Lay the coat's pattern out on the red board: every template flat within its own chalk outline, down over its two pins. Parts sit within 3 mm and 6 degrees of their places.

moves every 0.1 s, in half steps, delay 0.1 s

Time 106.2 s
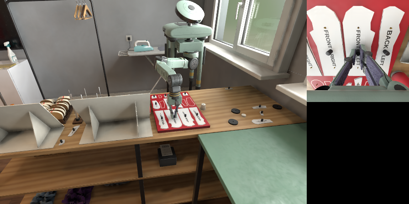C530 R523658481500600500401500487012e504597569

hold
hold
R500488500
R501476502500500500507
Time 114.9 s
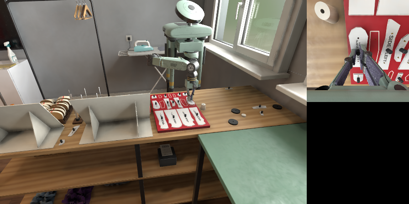C530 R560656534500600500401500488009e490598592

R500510500
R500508500
hold
hold
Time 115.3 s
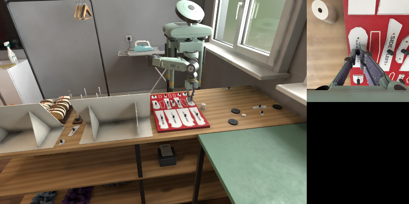C530 R559658534500600500401500488009e490599592

R500504500500500500512
hold
hold
hold
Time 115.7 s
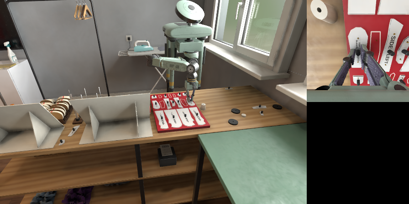C530 R559658534500600500401500488018e490599592

R500492500
R500478500
R506464498500502500507
R514452493500504500500
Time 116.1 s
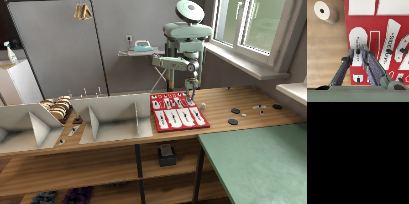C530 R560656534500600500401500488021e490598592

R533454485500508500500
R558472475501514502500
R581490466501522502500
R599498461503530501500
